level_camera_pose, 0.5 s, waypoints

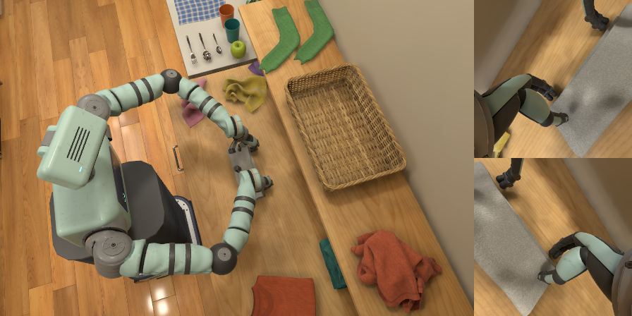R 44 1298 399, -24 96 -12, 87 26 43, 39, tips 12 13 105, 17 65 105, 4 64 106. L -7 1298 569, -27 96 -3, -96 -27 -11, 39, tips 13 -14 105, 17 -65 105, 4 -65 105. Base. Camera 2130, -3 93 38, 100 4 0
R511825350476596488587526543039t500500500i500500500m500500500 L498825392473596497404473489039t500500500i500500500m500500500 B500500500

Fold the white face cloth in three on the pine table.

R511825350484598493588518544039t500499500 L498825392482598498402482489039i500499500m500501500
